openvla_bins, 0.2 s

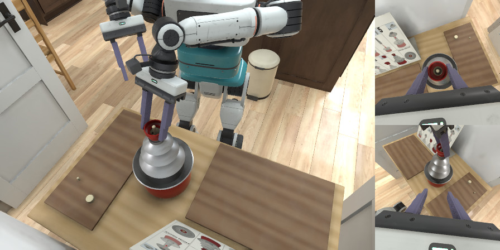R -163 -165 774, 23 93 29, -95 28 -16, 62. L -93 13 662, -19 82 53, -79 -45 41, 57. Base. Camera 1587, -6 -62 -78

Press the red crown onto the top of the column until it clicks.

128 128 128 128 128 128 124 128 122 121 128 128 128 93 128 128 128
